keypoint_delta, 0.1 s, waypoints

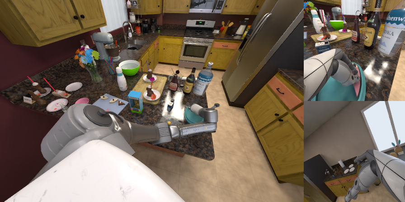R 552 33 -69, 46 42 78, 88 -13 -46, 104, tips 9 -10 133, 25 112 135, 7 113 135, -11 113 131. L 376 658 541, 42 81 40, 69 0 -73, 1, tips 16 -35 135, 18 -58 136, 7 -48 74, -11 -44 66. Base. Head 43 45. Camera 701, 0 71 70, 100 0 0

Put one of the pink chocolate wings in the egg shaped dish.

R501500500500499500500499500 L501500500496501507501501500t503492498i501503498m500500500r500500500 B500500500 E497500
